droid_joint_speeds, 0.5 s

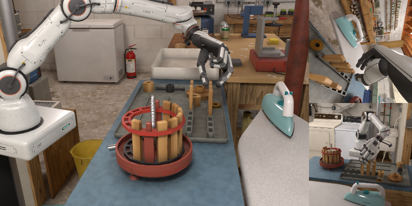R joints -39 40 65 -75 76 15, 733 300 163, 10 -60 -79, 99 16 0, 24, tips 21 44 177, 34 88 178, 9 90 178, -14 57 94, -30 56 84. Torso joints 510. Base. Camera 941 -816 538, -34 86 -38, 93 36 -2

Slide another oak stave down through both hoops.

[0.00, 0.00, 0.13, -0.02, -0.12, 0.17, 0.83, 0.000, 0.000, 0.000, 0.000, 0.000, 0.000, 0.000, 0.000, 0.000, 0.000, 0.000, 0.000, 0.000, 0.000, 0.000, 0.000, 0.000, 0.000, 0.000]
